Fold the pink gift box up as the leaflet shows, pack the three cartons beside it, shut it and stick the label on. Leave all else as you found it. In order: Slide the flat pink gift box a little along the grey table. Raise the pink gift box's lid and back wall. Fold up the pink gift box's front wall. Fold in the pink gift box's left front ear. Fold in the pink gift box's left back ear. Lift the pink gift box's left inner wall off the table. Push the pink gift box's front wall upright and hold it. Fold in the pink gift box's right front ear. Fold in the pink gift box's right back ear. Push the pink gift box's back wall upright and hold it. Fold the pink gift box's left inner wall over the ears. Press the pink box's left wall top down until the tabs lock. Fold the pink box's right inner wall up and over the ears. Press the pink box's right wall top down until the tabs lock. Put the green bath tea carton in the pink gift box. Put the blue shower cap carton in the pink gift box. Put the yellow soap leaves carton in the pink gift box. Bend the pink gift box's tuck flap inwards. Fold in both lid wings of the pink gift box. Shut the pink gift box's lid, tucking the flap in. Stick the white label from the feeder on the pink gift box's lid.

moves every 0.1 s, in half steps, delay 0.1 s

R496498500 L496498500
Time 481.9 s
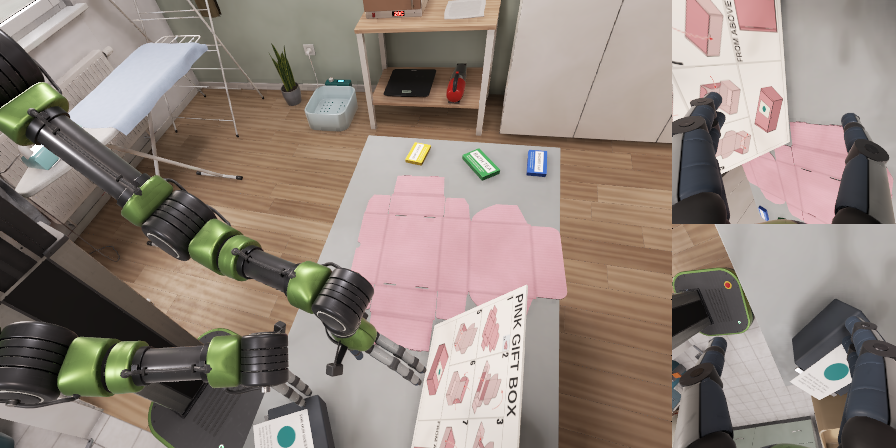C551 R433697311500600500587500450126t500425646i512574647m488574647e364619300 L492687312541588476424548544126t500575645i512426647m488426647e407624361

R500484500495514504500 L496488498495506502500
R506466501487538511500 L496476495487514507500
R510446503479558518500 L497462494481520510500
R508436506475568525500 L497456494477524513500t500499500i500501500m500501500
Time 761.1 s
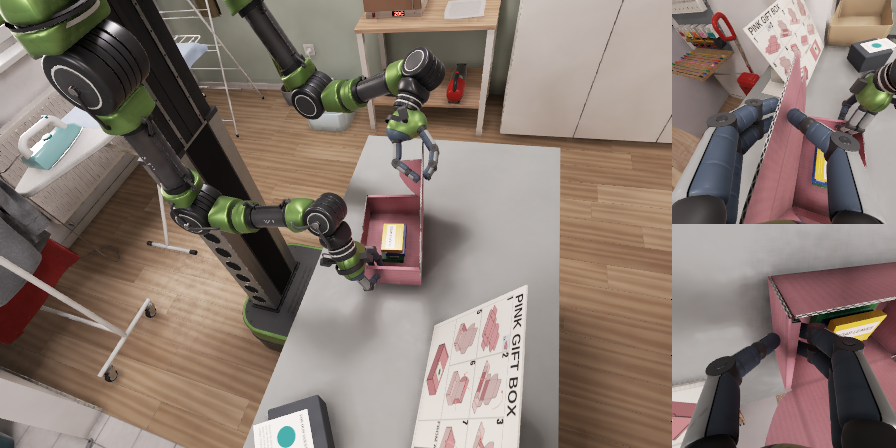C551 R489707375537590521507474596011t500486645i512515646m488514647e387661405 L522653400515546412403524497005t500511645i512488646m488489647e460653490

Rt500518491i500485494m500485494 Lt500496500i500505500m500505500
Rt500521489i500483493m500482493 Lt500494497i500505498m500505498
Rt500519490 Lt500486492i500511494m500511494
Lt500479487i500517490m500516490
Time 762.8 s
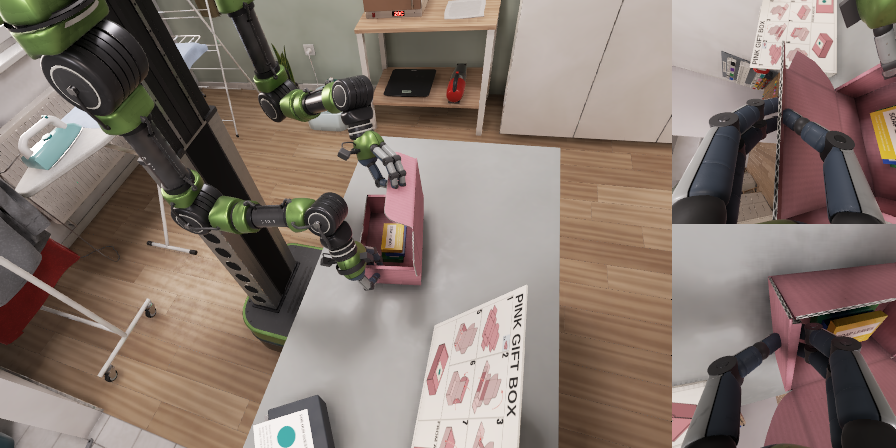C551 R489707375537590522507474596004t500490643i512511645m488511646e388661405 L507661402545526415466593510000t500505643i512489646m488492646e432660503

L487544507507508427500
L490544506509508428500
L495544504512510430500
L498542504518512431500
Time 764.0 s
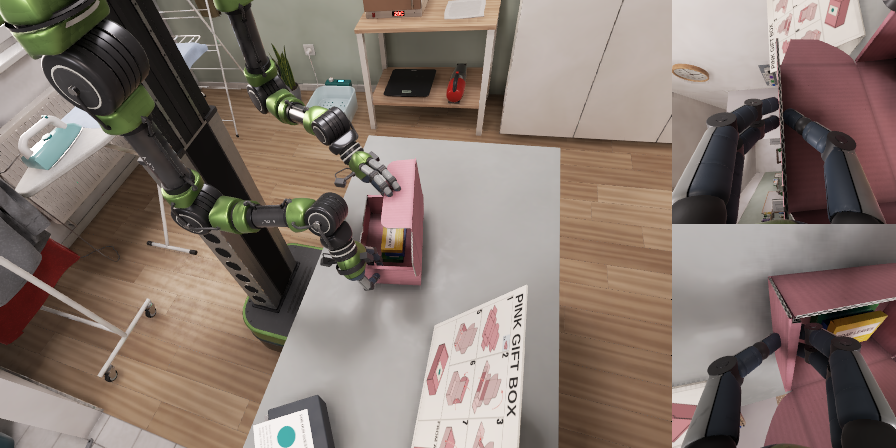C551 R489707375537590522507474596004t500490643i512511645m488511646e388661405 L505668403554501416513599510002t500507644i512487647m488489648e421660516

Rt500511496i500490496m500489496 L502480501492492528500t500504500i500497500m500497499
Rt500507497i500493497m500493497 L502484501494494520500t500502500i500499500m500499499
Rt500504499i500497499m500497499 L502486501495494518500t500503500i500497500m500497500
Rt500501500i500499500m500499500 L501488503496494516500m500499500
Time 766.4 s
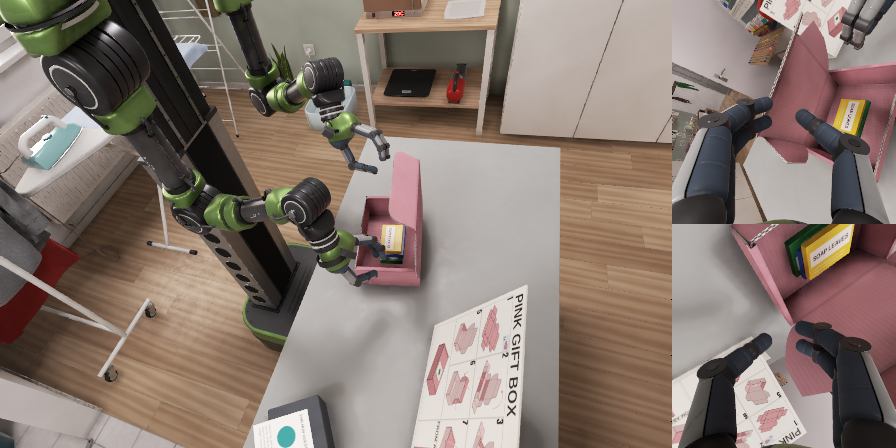C551 R491684366562577513541453578024t500479645i512520646m488520646e389661405 L499656418564543436434572482025t500522646i512479647m488479646e423661512

R533436476535562468500 L499496536481458544500
R534434477536562469500 L504496536480458546500
R535436480537560468500t500501500i500499500m500499500 L506498535479454548500i500501500
R538434484539558469500t500504499i500496499m500496499 L510502537479452548500
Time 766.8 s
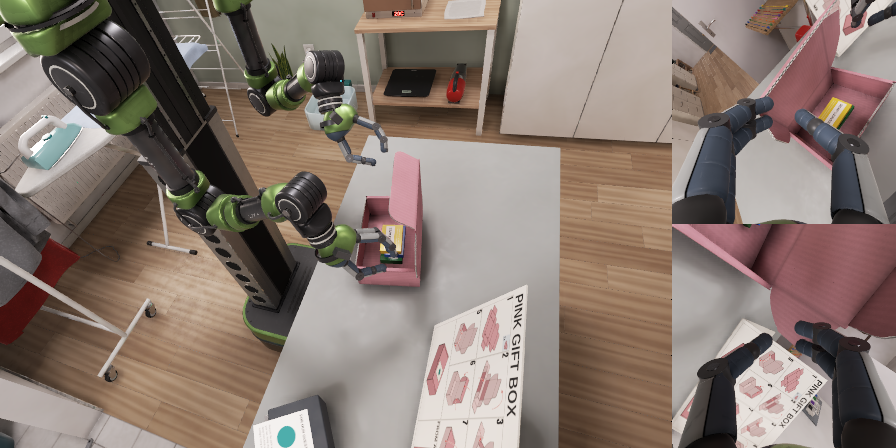C551 R498673362578563501555431548025t500478645i512520647m488520647e392661403 L499656425565554447424550457023t500521645i512480647m488480646e421660513

R541438490542554472500t500500501i500499500m500499500 L515506535478450550500t500499500m500501500
R545446496544550476500t500503499i500497499m500497499 L523512534478448550500
R546458504545546483500t500500501i500501500m500501500 L531522527478448550500
R545486510548538494500 L544538516479450548500
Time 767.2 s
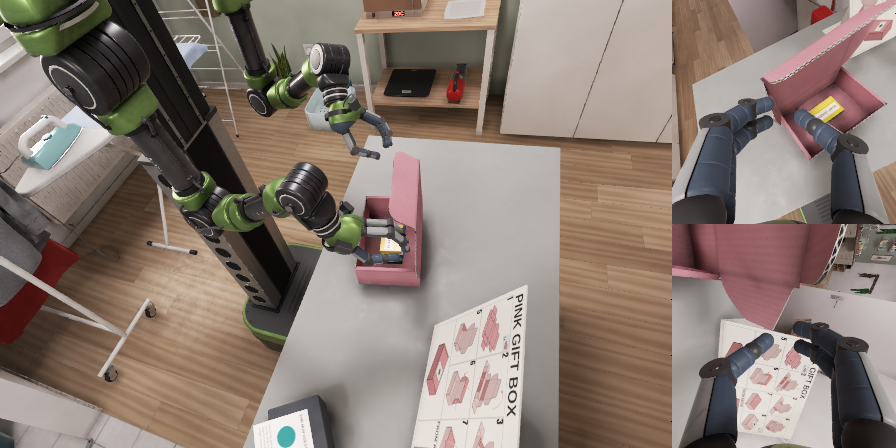C551 R505662360585551489552415511020t500480645i512518646m488518646e397660401 L502658431562567458431521431022t500520645i512481647m488481646e421660512

R537506515544528503500 L546548506483456541500
R524512510531516505500 L533536502491472527500
L515518501
hold
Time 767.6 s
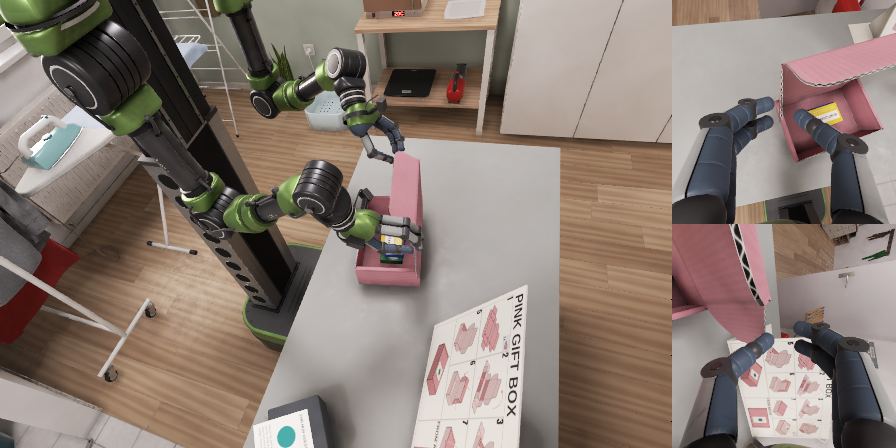C551 R512663362583554487552416483021t500480646i512519646m488519646e405659397 L509665432555576465446500416022t500520645i512481647m488481646e424661510

hold
hold
R499522506505498507500 L513518493497496501500
R503546508510496516500t500503500i500497501m500497501 L527538483495494502500t500497500i500503500m500503500
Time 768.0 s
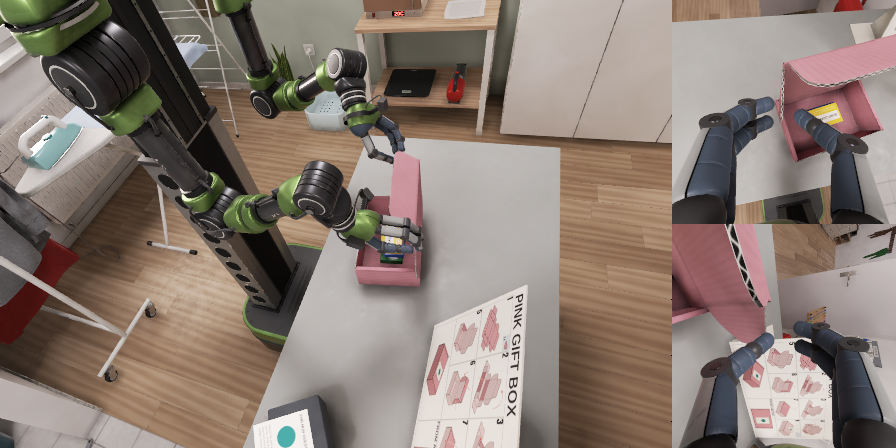C551 R511663362583554488552416482021t500480646i512519646m488519646e405659397 L509665432555576466447500415022t500520645i512481647m488481646e424661510

R504558509513494518500t500505498i500498499m500498499 L534550479496492500500t500495499i500504499m500503499
R503554508512492515500t500504500i500498500m500498500 L530546482t500497500i500503500m500503500
R499540506512492511500t500503499i500498499m500498499 L520534488499496497500t500497499i500502499
R497526505511492506500t500507498i500494499m500494499 L511520492t500493497i500506498m500506498
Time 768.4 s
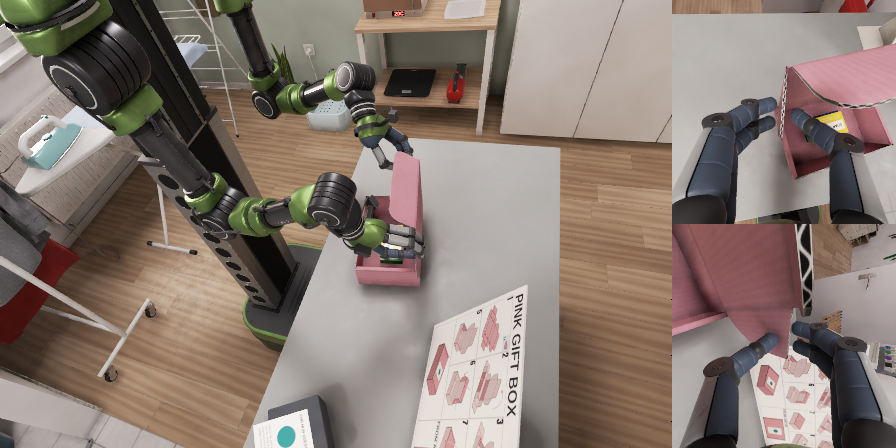C551 R512672363578563495560423479015t500484645i512517646m488517646e408659396 L515673429555576466450498413015t500516645i512484646m488484646e425661509

R496514503510494503500t500504500i500496500m500496500 L505512496497498496500t500496500i500504500m500504500
R497508501509496500500i500497501m500497501 L501506498497498496500i500503501m500504501
R497504501508498497500t500499500i500500501m500500501 L500504500497498496500t500500502i500502501
R499504502508498497500t500506497i500494497m500494497 L500502500t500498501i500504501m500504501
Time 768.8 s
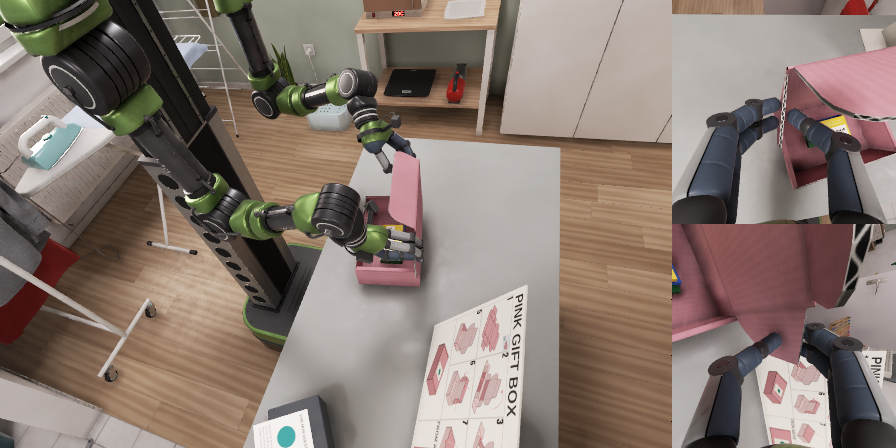C551 R512675364577564501563426476008t500489645i512514647m488514647e408658395 L516675428557575466451498413007t500512645i512488646m488488646e425661509

Rt500512493i500488494m500489494 L500502500t500496501i500505500m500505500
Rt500514493i500487494m500487494 Lt500496500i500505500m500506499
Rt500514494i500488495 Lt500495500i500506500m500506500
Lt500495497i500504498m500504498
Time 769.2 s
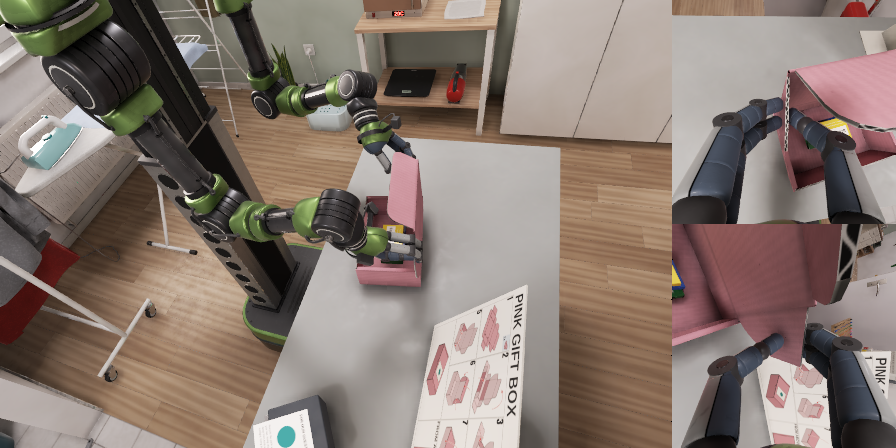C551 R512676364577564504562426475004t500491642i512512645m488512645e408658394 L516676428558574466452498412001t500510646i512491647m488492647e425661509

R497498501t500512495 Lt500488494i500509496m500509496
Ri500488495m500488495 Lt500482489i500514492m500513492
R495500502513508498500 L497500501496498498500t500482490i500514493m500514493
R487502502535518498500 L496502500495494497500i500514493m500514493
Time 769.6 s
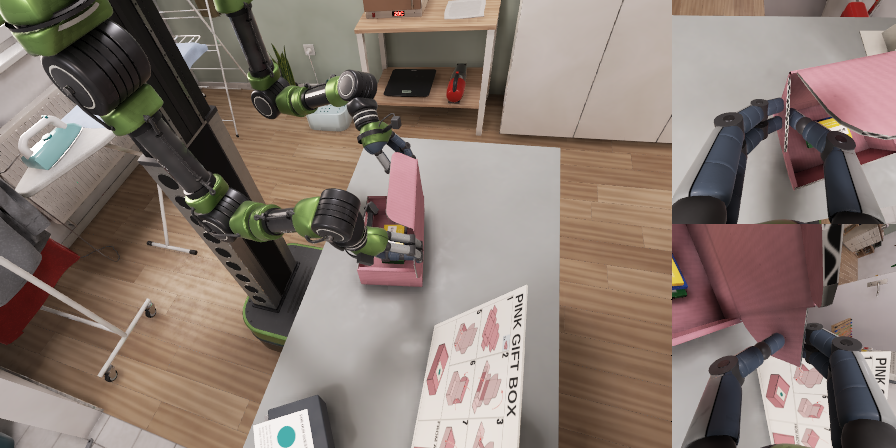C551 R512676364577564504562426474003t500492643i512512645m488512645e409658394 L516676428558574466452498412000t500508645i512493646m488493646e425661509

R481504506556530498500 L494502499491492495500m500515493
R477504509569536498500 L493502496489490494500
R477502510571540499500 L491500495486490493500
R478502511572540500500i500487495m500487495 L490502497487490491500
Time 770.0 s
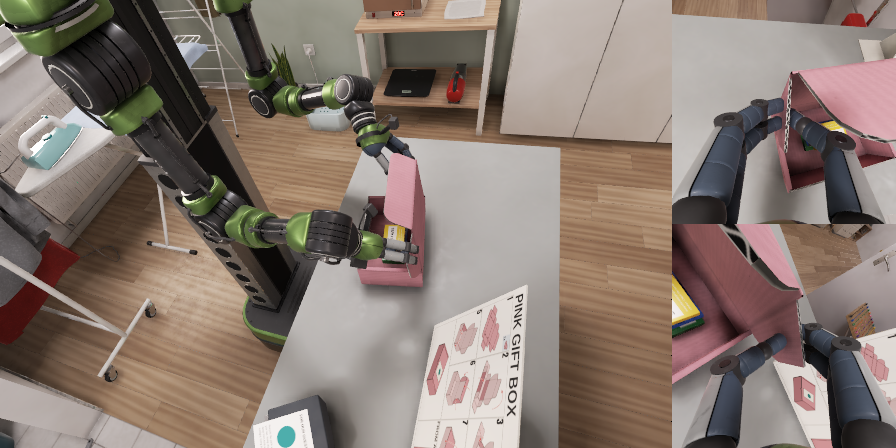C551 R509676365578561510555439443000t500495642i512511645m488511645e407659394 L516676427561571465456495410000t500508644i512493646m488493646e422661511

R478502516572540501500 L489502499485490490500
R477502517571540503500t500508497m500486494 L489502499484490487500
R477502522569542502500 L488504498481490485500
R477504526568544500500 L484504496480490483500
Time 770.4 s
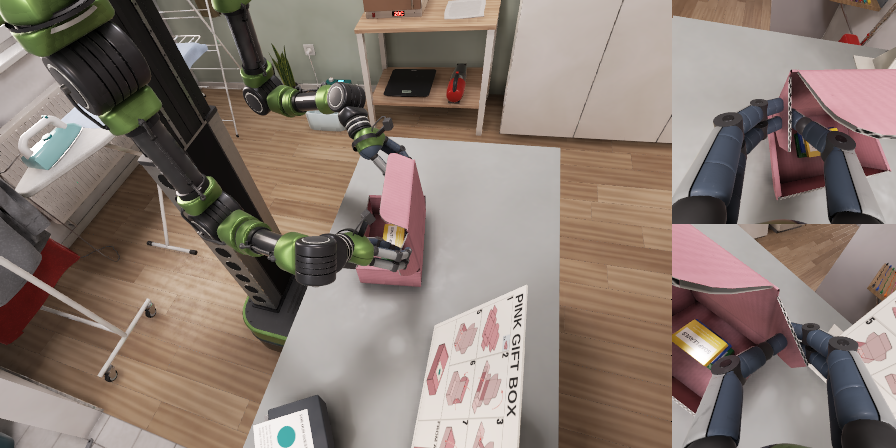C551 R506677367580557516538470412000t500495641i512508645m488512646e402659394 L515677427568564464461489408000t500508644i512492646m488493646e418660515

R479506532569544493500t500507497i500491495m500484493 L480506494479492480500
R480508534567544483500 L478508495475494478500
R473516533556536475500 L471516499479498475500i500516492m500513494
R462524530536526469500 L460524504484504474500
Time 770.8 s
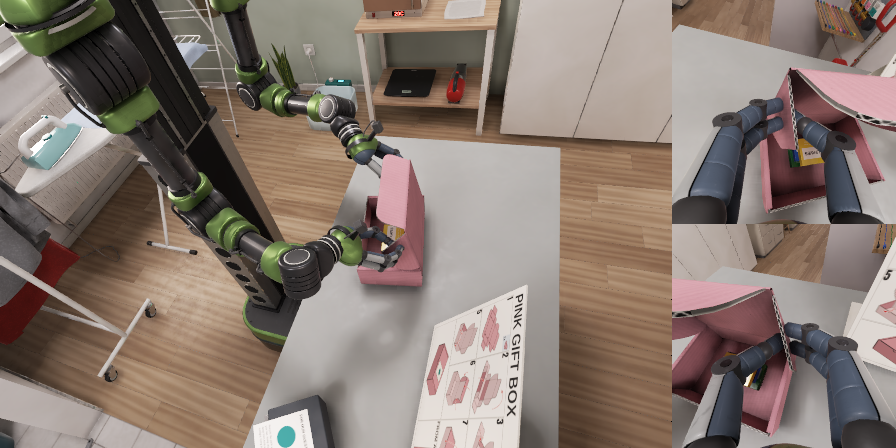C551 R503677371585550516516503401000t500494642i512508645m488511645e394661401 L512677426575553461464483408000t500508645i512492646m488494646e412659521

R452536522516510465500t500509496i500492496m500487495 L451536508494510472500
R449546516498498465500 L447546511501516471500
R450554510485488465500 L449554512507518470500
R455558508479484466500 L452558509510520469500
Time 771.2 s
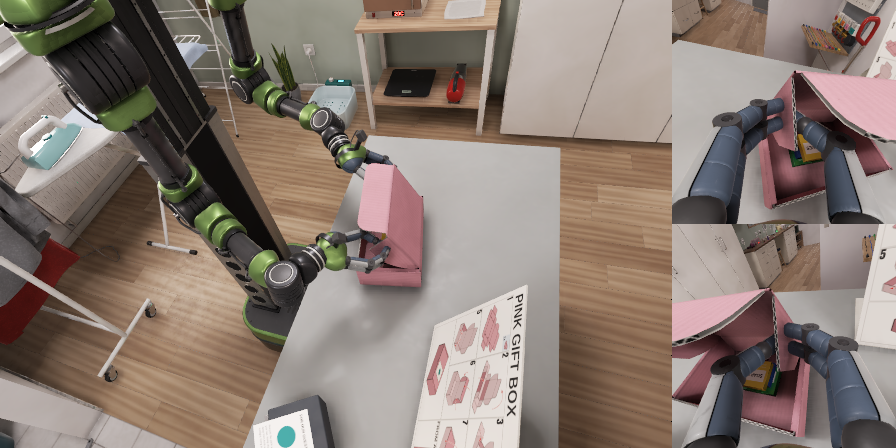C551 R495683375595529513509515402000t500493643i512508644m488510645e384660410 L505683427581537455457486411000t500508645i512492645m488493646e407657528

R461562506476484467500 L458564507512520468500i500514494
R467566507475484471500 L463570506515520467500
R474558507477486475500t500511494m500489495 L471562503513518471500
R486538506485488476500 L484542501505512478500
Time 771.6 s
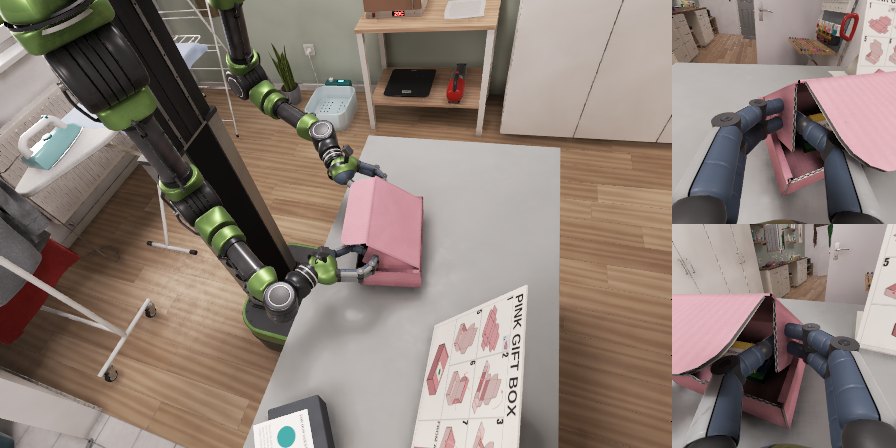C551 R488693375597513519519500402000t500492644i512508643m488508645e384660411 L498692429582524449447501415000t500508645i512492645m488493646e404655531

R494514503493492478500t500509496i500494499m500493497 L493518501498508483500t500491496i500508498m500507498
R501496503500494479500t500507496i500495499m500494497 L498500499493504487500t500499500i500501500m500499500
R502486501503498481500t500504499i500497500m500497499 L500490500491502491500t500501500i500499500m500498500
R502482501506498480500t500501500i500500499m500500501 L502484501490500493500t500503500i500498500m500497500
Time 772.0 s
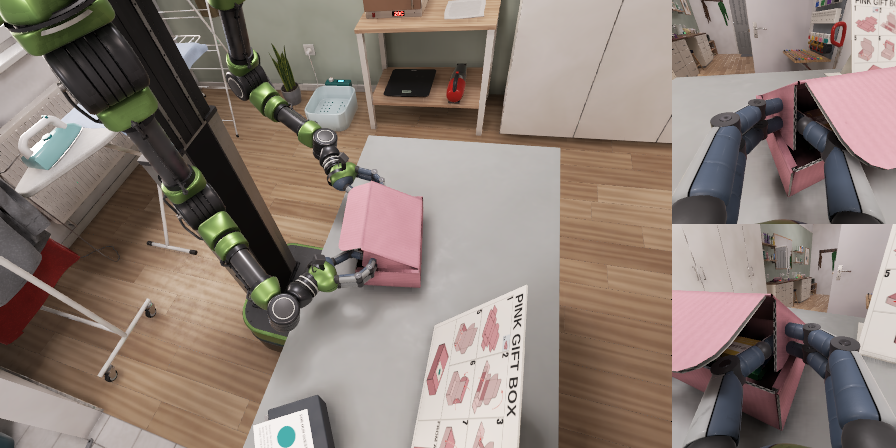C551 R487696375598501522522494403000t500492644i512509644m488508644e387661408 L497695429583515446444506417001t500510646i512491646m488493646e403655531

R500482500505500482500t500499500i500501500m500502501 L502484501492500494500t500500499i500501499m500499500
R500484500505502482500t500498499i500503499m500503500 L500484500491500495500t500501499i500500499m500499500
R489486503506504480500t500501499i500500499m500500499 L487486502491502495500t500507500i500493500m500492500
R471490507509506478500t500500499i500501500m500501500 L469488507489506494500t500511500i500489501m500491500
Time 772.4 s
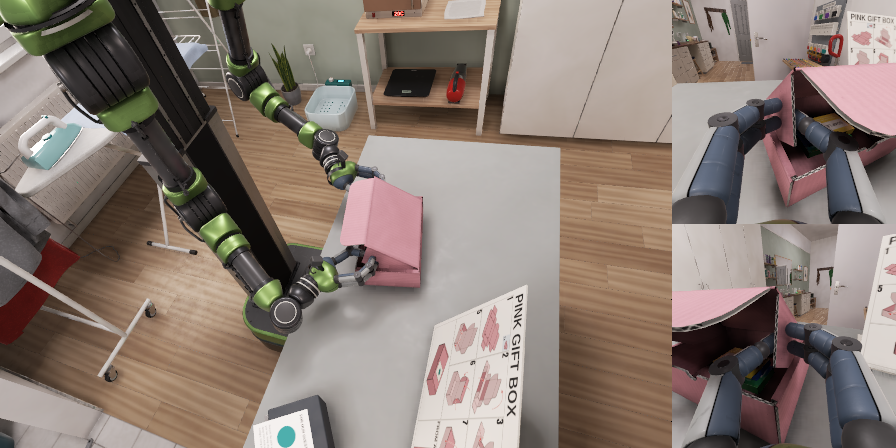C551 R488693375597490521521495402004t500489644i512511644m488510645e388661407 L498692429583509445445504417004t500511645i512489645m488490646e404655531

R445494514514510473500t500491500i500508501m500508500 L446492512489512494500t500509500m500491500
R423500518517514468500t500489501i500509502m500511501 L424494516489516494500t500507500m500492500
R424502519515516472500t500489501i500509502 L425496517491516495500
R451500512t500494501m500506501 L451498512
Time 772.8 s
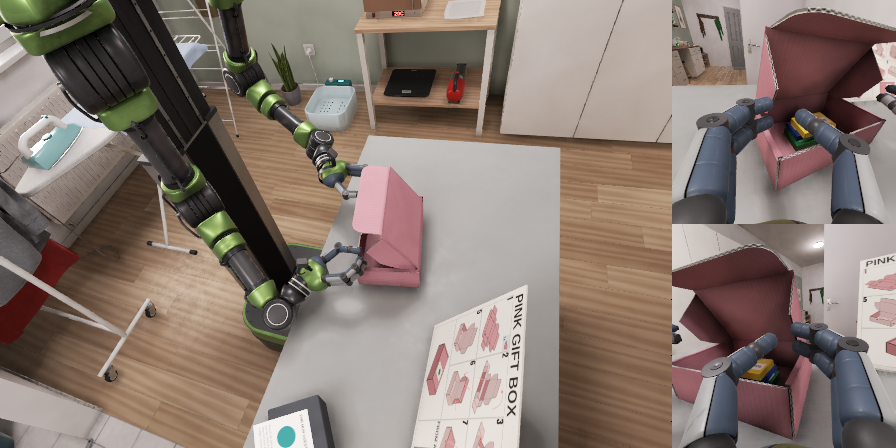C551 R479692377595473514514500401018t500482644i512517645m488518645e386660410 L488691431580504439439501420025t500522645i512479646m488480646e401653534

Ri500503501m500502501
Rt500498501i500502501m500501501 Li500499500
hold
hold
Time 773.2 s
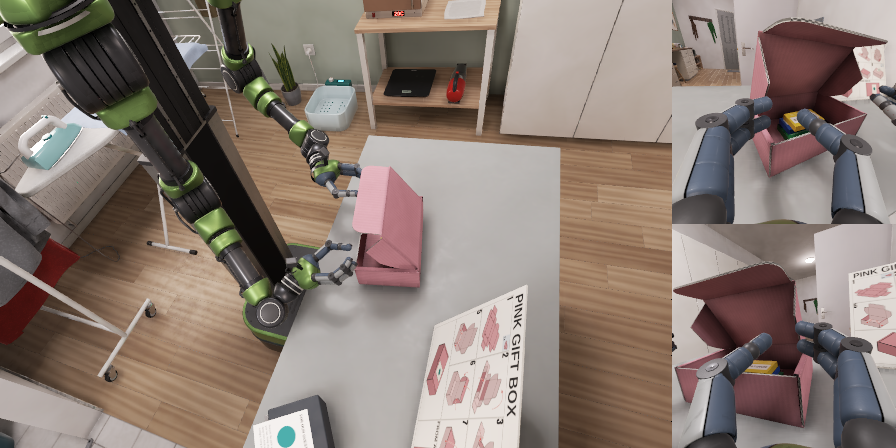C551 R474691378594468510511502401026t500478645i512521646m488522646e384660413 L484691432578502437437500422028t500523645i512479646m488478646e399652537

hold
hold
R511484483517498507500t500499500i500502500m500501500 L492476498499510481500
R525470466534494513500t500497500i500504500m500503500 L487452495497520462500i500499500
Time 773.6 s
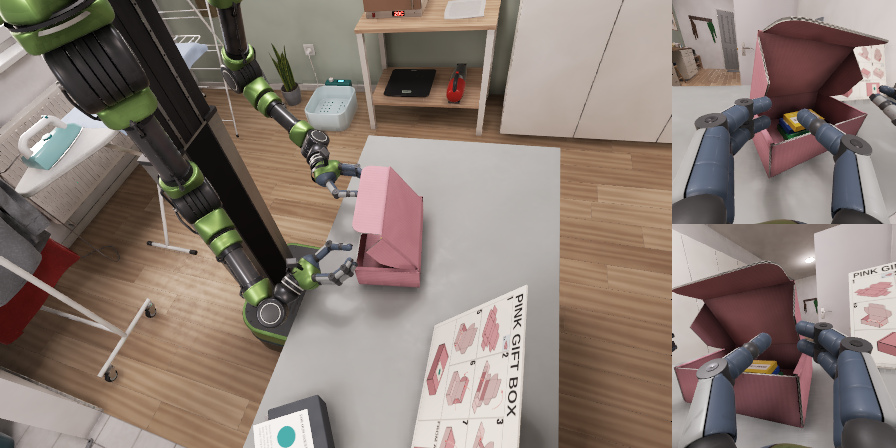C551 R474692378594468510511502401028t500477645i512521646m488522647e384660413 L484691432578502437437500422028t500523645i512478646m488478646e399652537

R534458452549490519500 L483432493496528448500
R535454451553486519500t500496500i500504500m500504500 L483426493495530441500t500501500m500499500
R533450454555484520500 L483424493495532436500
R530448459557480521500t500497500i500503500m500503500 L484424492497532433500i500499500
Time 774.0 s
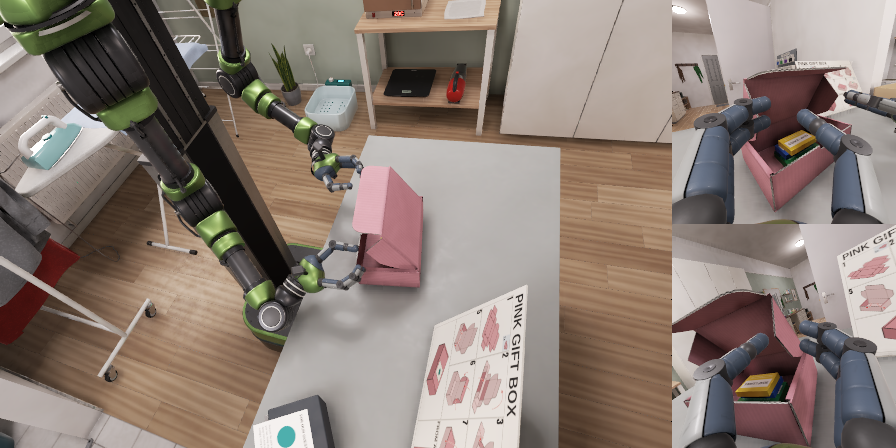C551 R480685370597476508515530406035t500473646i512525646m488525647e386660411 L481679430564479426428519433029t500524645i512477646m488478646e396652533

R528450467555476520500 L487424491498532431500
R529452475551472520500t500497500i500503500m500503500 L492426489499534429500t500501500m500499500
R531458485542468520500 L498428487500534428500
R532460490534466522500t500497500i500503500m500503500 L502432488501534428500i500499500
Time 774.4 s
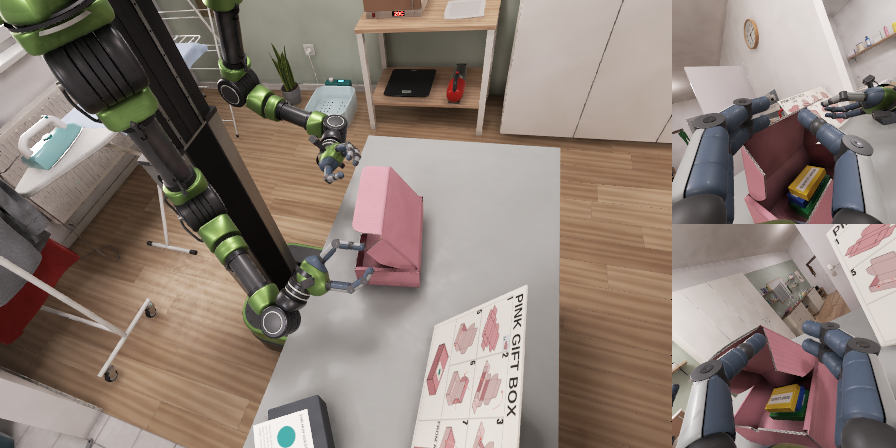C551 R485677365598485516522560423041t500471646i512528647m488528647e388661407 L479666428535457417430547446031t500524645i512477646m488477646e398655524

R535464498526466523500 L505438487501534428500
R537466503519466524500t500497500i500503500m500503500 L507442488503534429500t500501500m500499500
R541472508511466526500 L509446487504534428500
R544478512506466528500t500497500i500503500m500503500 L512450486506534429500
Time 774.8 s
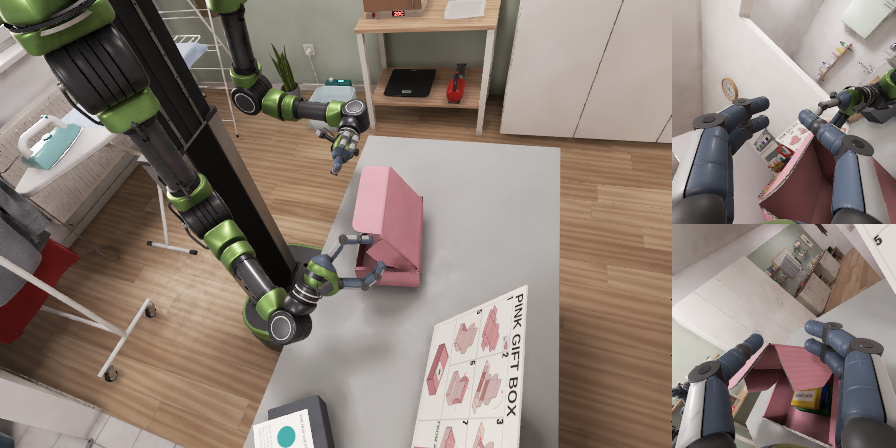C551 R492671365594494534527574438046t500468646i512531647m488531647e393661401 L479655426498451413447575460032t500525645i512476647m488476646e408659516

R546482515502466530500 L515454485506532429500
R546486520498466533500t500497500i500503500m500503500 L518458482506532429500i500499500m500499500
R545488521494468533500m500503500 L521464482504530428500
R546492524490470533500t500497500i500503500m500504500 L523468478504530428500t500501500
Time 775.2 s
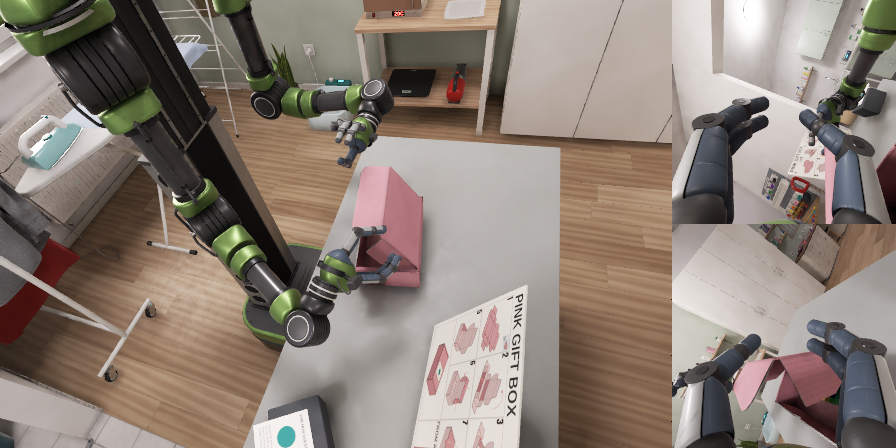C551 R500669368585510552525579444052t500465646i512534646m488533647e400660393 L481648423463463415477593470033t500526645i512475647m488475646e424661509

R545496526487472534500 L525474477504530428500
R546498529486474536500t500497500i500504500m500503500 L526478475505530426500i500499500m500499500
R547502531485476537500i500503500 L529484475507530427500
R548504534483476536500t500497500i500504500m500503500 L529488470507530427500t500501500
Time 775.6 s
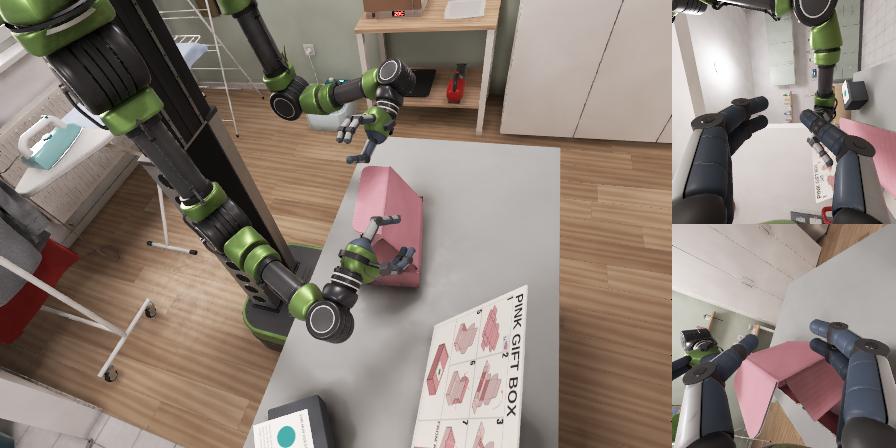C551 R507669372571530564518579442058t500462646i512537646m488537647e408657387 L485645419437488423513596474035t500527645i512475647m488475646e440659502

R547506536480478537500 L530492468509530428500
R548508539478478538500t500496500i500503500m500504500 L528494467509530428500t500501500i500499500m500499500
R547512540475480539500 L531498467510530429500
R547516543472480540500t500496500i500504500m500504500 L529502466513528428500t500501500i500499500m500499500
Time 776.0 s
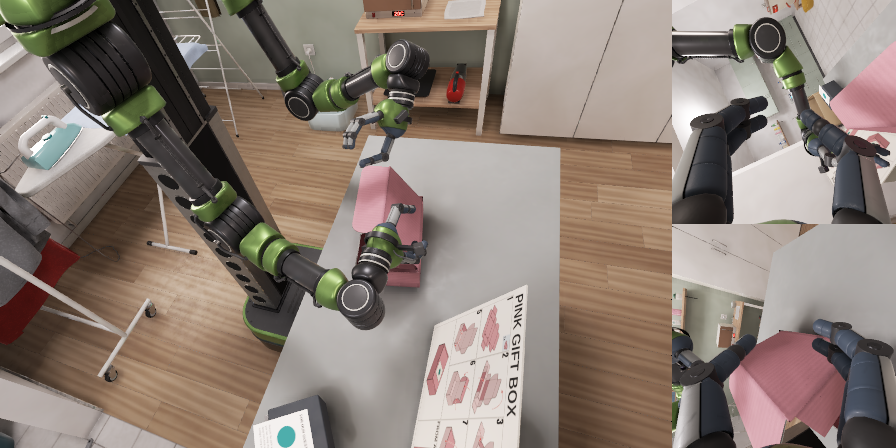C551 R516671378553552567509575435064t500459646i512540646m488540647e417654382 L490644414426521436547584473036t500527645i512474647m488474646e454655494

R547520545468482540500 L528510465514526426500m500499500
R546524547465484540500t500496500i500504500m500504500 L522514466515520424500t500501500i500499500m500499500
R543532547463484540500i500503500 L517520468513514423500
R538538547463486537500t500496500i500504500m500504500 L510522469511508422500t500501500i500499500m500499500
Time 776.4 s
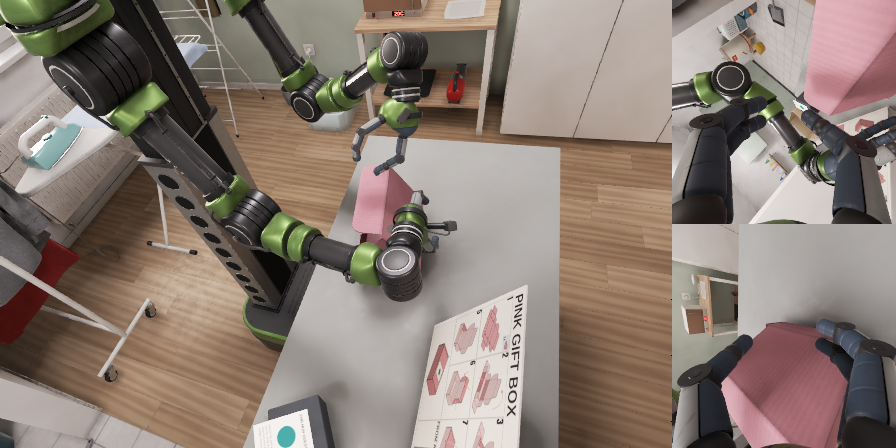C551 R523676386531574560500563423071t500455646i512543646m488544647e429649381 L495647408435557450575559470038t500528645i512473647m488473646e460651485

R530546545463488532500 L503528472509502423500i500499500
R522552541462490530500t500497500i500503500m500503500 L499528477507498422500
R513564536463490528500 L493524483507494422500
R505574530466492525500t500499500 L489518487510494424500
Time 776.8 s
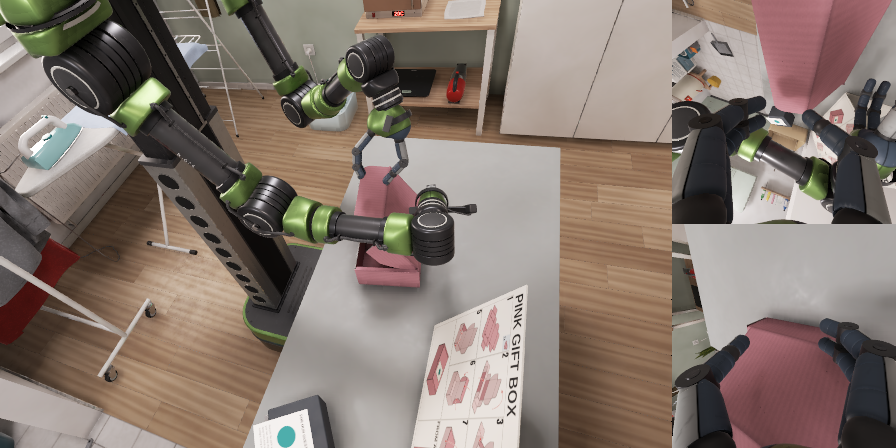C551 R528685392510589544495544411078t500452646i512547647m488547647e440644383 L497653403466583455593522471040t500529645i512472647m488472647e452653483

R494588524469494520500 L488508493514492435500
R484592517474496516500 L490500497514490448500
R486568509482496509500 L494496499510492467500
R491536504491498504500
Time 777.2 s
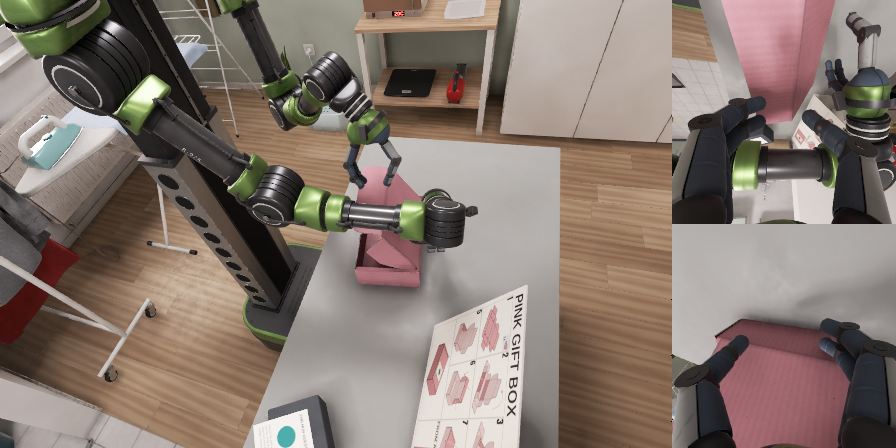C551 R527700396497596528494527404079t500451646i512547647m488547647e445642387 L496654402501592461596489475040t500529645i512472647m488472647e442657485

L499498502
hold
hold
hold
hold
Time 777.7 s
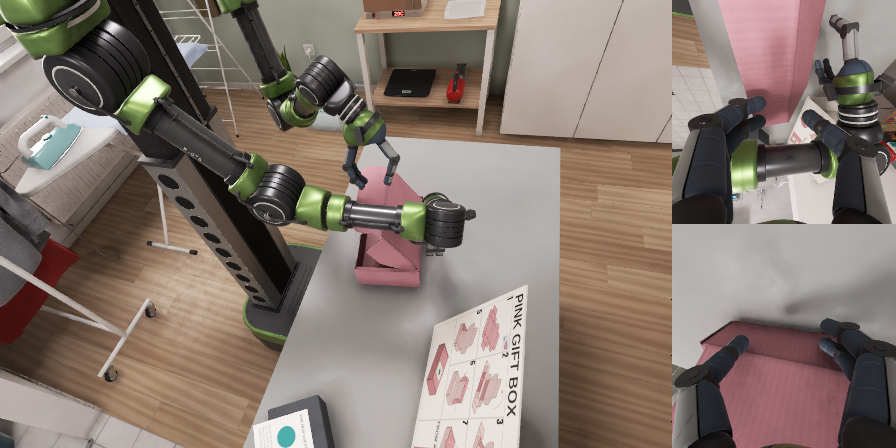C551 R527702396496597525494525403079t500451646i512547647m488547647e445641388 L496654402505593463596485476040t500529645i512472647m488472647e440657485

R495510502499500502500 L495516502507498499500
R489524503498498504500 L491532500513498498500
R484534505496498507500 L491540500516496495500
R482532504496496507500 L491534500515494492500
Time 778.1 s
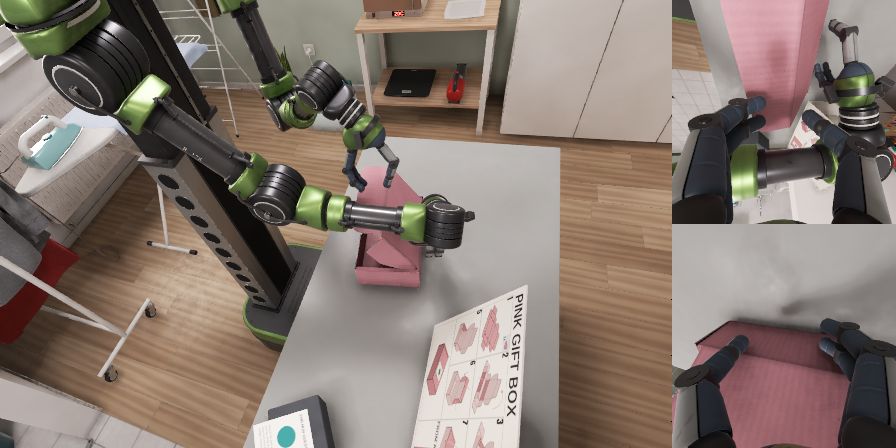C551 R526705396495597525495525403079t500451646i512547646m488547647e445641388 L496657402506594467596486477040t500529645i512472647m488472647e440657485

R486522504 L494520499
hold
hold
hold
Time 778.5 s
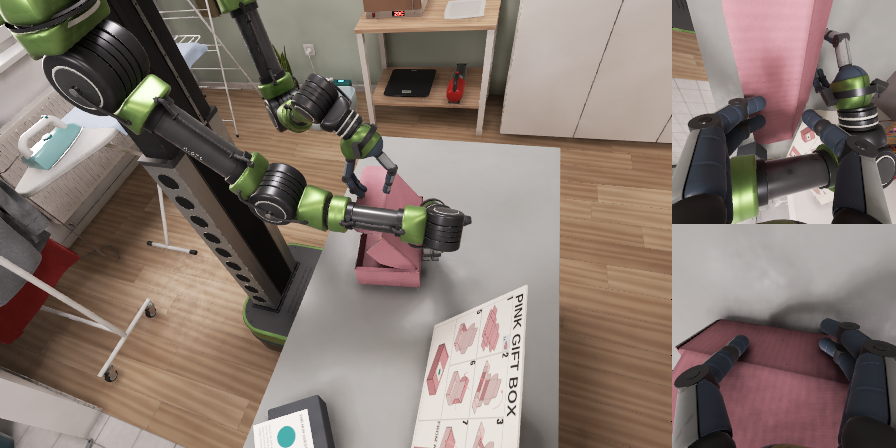C551 R524709396492597523495523403079t500451646i512547646m488547647e446641389 L495661401510596473596484478040t500529645i512472647m488472647e439657485

L490520506493496483500
L479542509486494466500
L466560514484494453500
R496496503500500500500 L459562513488496451500
L461566509495496454500
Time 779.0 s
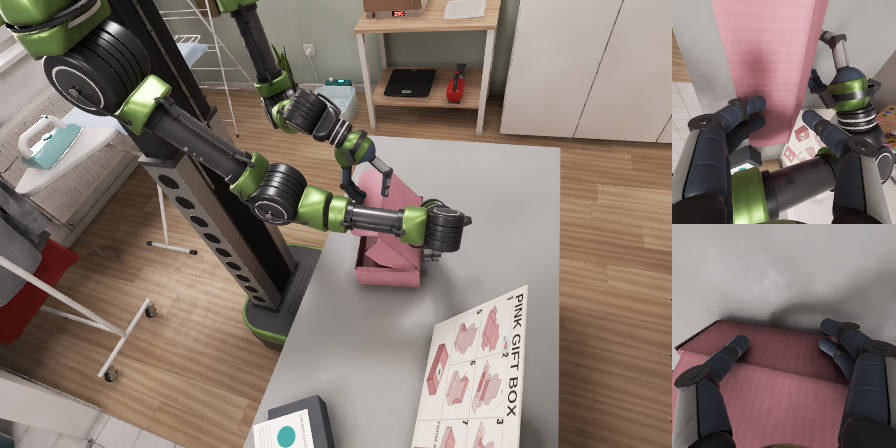C551 R524709396492597523495523403079t500451646i512547646m488547647e446641389 L493666402524592468593469482040t500529645i512472647m488472647e432659494

L468570506502494458500t500501500i500499500m500499500
L480572503505492460500
L488570501506490463500t500502500i500497500m500497500
L497560501506490467500t500502500i500497500
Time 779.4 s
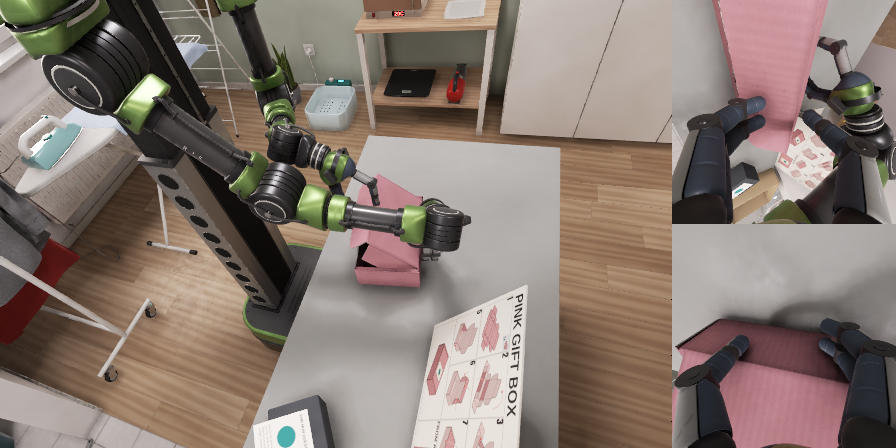C551 R524709396492597523495523403079t500452646i512547647m488547647e446641389 L488677403548582468583446485041t500530645i512472646m488472647e427661505

L501548498505492473500t500499500i500499501m500501500
L500540500505494478500t500499500
L496536500505494482500t500497500i500499501m500503500
L490536502505494487500t500496499i500503499
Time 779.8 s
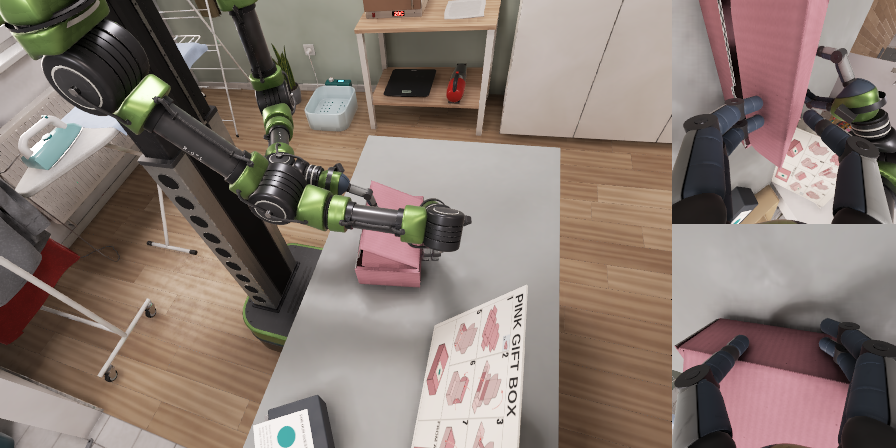C551 R524709396492597523495523403079t500451646i512547647m488547647e446641389 L488686403562574474573433487043t500530645i512469646m488471647e427661505

L487532502503496495500t500495499i500504499m500503499
L486526504503496504500
L488520505502498513500t500495499i500505499m500504499
L492512503502498513500
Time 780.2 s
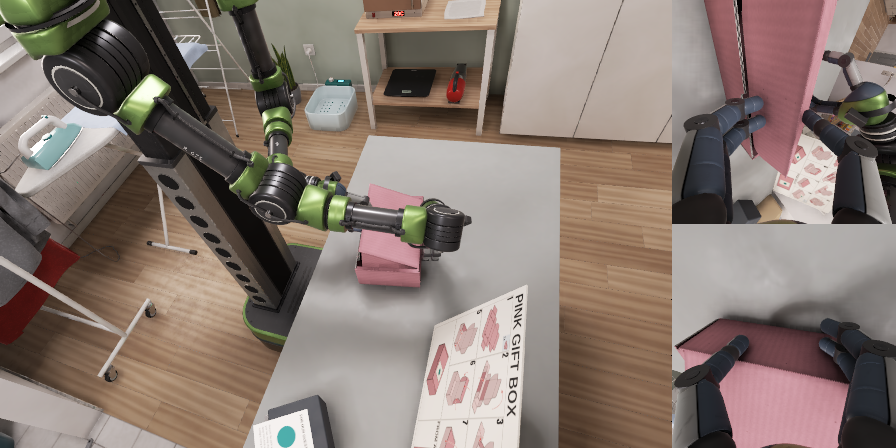C551 R524709396492597524495523403079t500451646i512547647m488547647e446641389 L486691403566571477571430487040t500528645i512469646m488472646e427661504

Li500504500
Lt500495499i500503500m500502500
hold
Lm500502500
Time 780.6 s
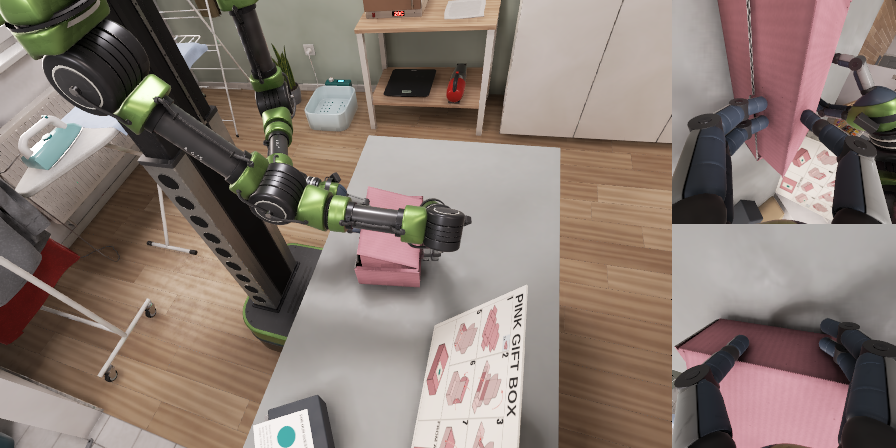C551 R524709396492597524495523403079t500451646i512547647m488547647e446641389 L485693403562575479574434487035t500527645i512474646m488476646e427661503

hold
Lt500498500i500501500m500501500
L496502503499500502500t500501500i500499500m500500499
L494504503500500504500i500498500m500498500
L492504503t500503500i500497500m500497500
L492504503t500499500i500499500m500498500
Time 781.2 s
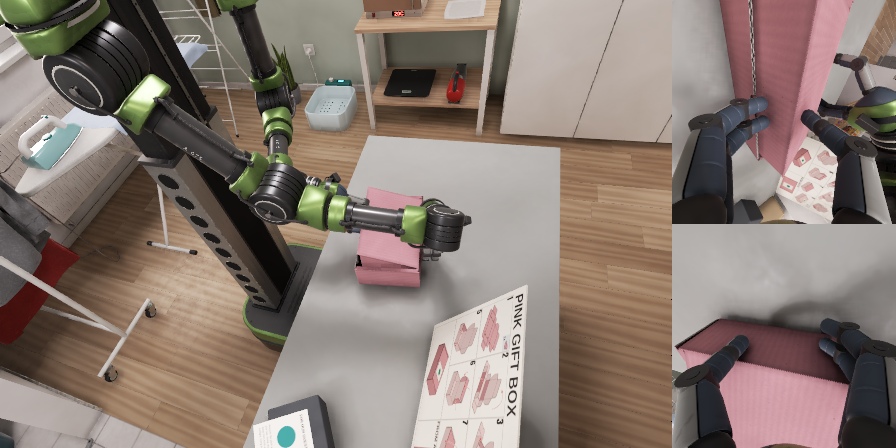C551 R524709396492597524495523403079t500451646i512547646m488547647e446641389 L485693404562576478575435487036t500528645i512474646m488476645e427661504

L492506503501500503500t500500499i500498500m500498500
L492508503503500504500t500506500i500493500m500491500
L490508502t500507500m500491501
L489510503503498504500t500508500i500492500m500490501
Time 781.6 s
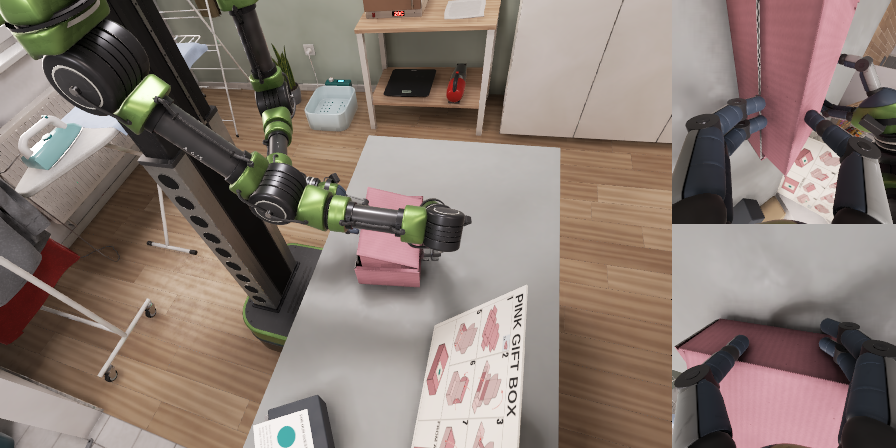C551 R524709396492597524495523403079t500451646i512547646m488547647e446641389 L484694404560577479576437487044t500532645i512471646m488473646e427661504

L489510503t500507501i500494501m500493501
L489518503503498504500t500507500i500494500m500494500
L487526502504498505500i500496500m500496500
L486536502503498506500i500498500
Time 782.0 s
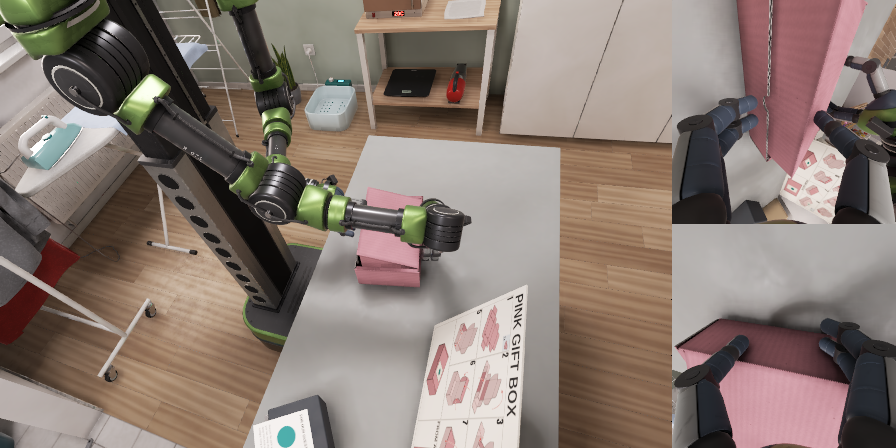C551 R524709396492597524495523403079t500451646i512547646m488547647e446641389 L482696404559578480577438487063t500543645i512462646m488463647e427661503

L487540502503500508500t500499500
L489538503502500510500t500497500
L494532503502502510500t500496501
L495522502t500495501
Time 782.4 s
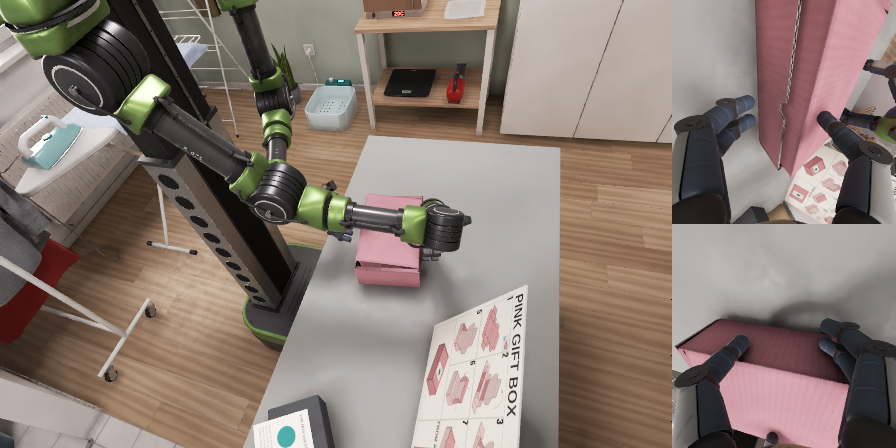C551 R524709396492597524495523403079t500451646i512547647m488547647e446641389 L480702404556581482580441486068t500546645i512460646m488461646e427660503

L496512503502500505500t500495501
Lt500495500
Lt500495500
Lt500495500
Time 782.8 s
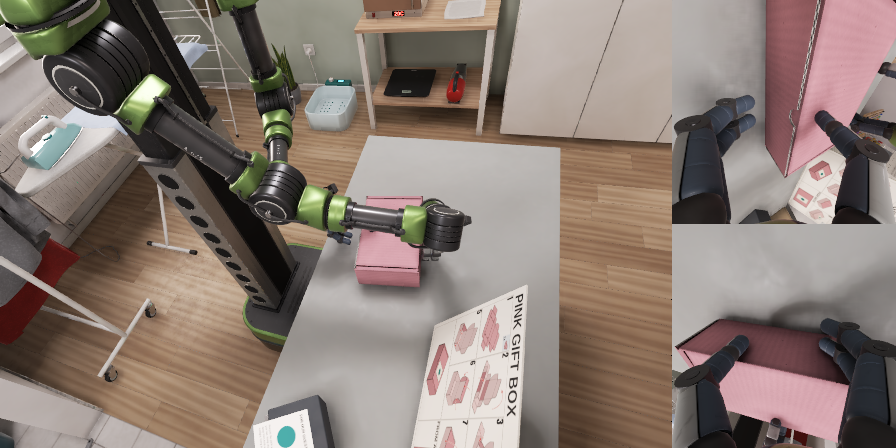C551 R524709396492597524495523403079t500451646i512547646m488547647e446641389 L480705405553583483582444485066t500544646i512460646m488461646e427660502

Lt500495500
R500494500 L499496502499500502500t500495500
R510474498504502493500 L497480501496502507500
R521448495509504487500 L499458502492502511500
